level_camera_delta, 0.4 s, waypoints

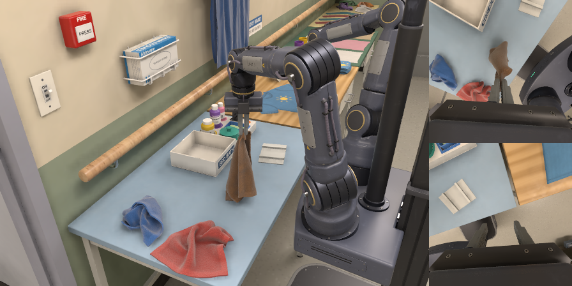R 380 607 1429, 0 100 0, 67 0 74, 58. L 65 555 1026, 0 100 0, 100 0 -6, 4. Base. Camera 830, -2 50 86, 100 4 0

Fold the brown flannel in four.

L485444500500529500496
